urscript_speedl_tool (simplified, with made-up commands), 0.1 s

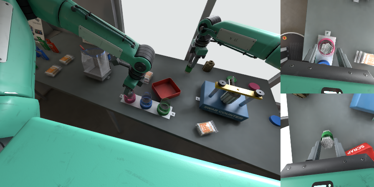R 311 434 536, 0 100 0, 0 0 -100, 38. L -57 430 341, -32 94 14, 40 0 91, 55. Base. Camera 538, 0 81 58, 100 0 0

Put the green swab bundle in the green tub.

right: speedl(in_tool([-0.106, 0.146, -0.096, 0.00, 0.00, 0.00]), a=5)
right: rq_move(174)
left: speedl(in_tool([0.036, 0.009, -0.084, 0.00, 0.00, 0.00]), a=5)
left: rq_move(128)
set_base([0.000, 0.000, 0.00])
